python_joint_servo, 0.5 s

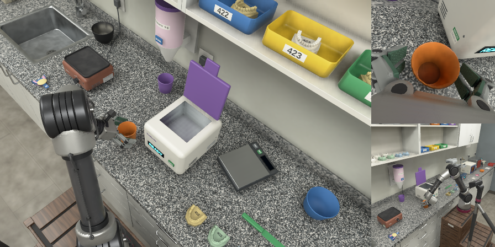R joints -60 26 115 113 -56 132, 629 244 43, 71 -29 -64, -38 -92 0, 112. Camera 216 -355 1073, 49 36 -80, 68 -73 9
arm.servo_j([-1.051, 0.459, 2.012, 1.974, -0.970, 2.296])
arm.gripper.move(0.112)

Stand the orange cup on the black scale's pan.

arm.servo_j([-1.050, 0.458, 2.013, 1.974, -0.969, 2.294])
arm.gripper.move(0.072)
